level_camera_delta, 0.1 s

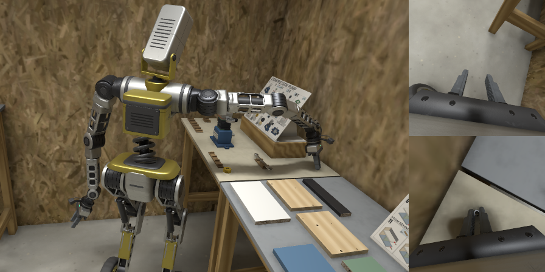R 640 631 1352, 31 93 -20, -54 0 -84, 12. L -577 1081 1321, -49 86 -14, -40 -8 91, 40. Base. Camera 1448, 4 36 93, 99 -11 0

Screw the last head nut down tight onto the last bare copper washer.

R500492501500500500488
